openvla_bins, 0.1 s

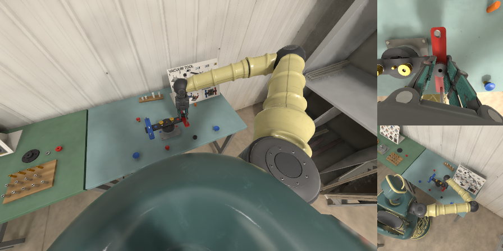R -38 -77 856, 0 55 83, 100 -4 3, 29. Base. Head -33 57. Camera 805, 0 -55 -84

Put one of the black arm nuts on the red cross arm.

128 129 129 128 128 128 44 128 128 128 128 128
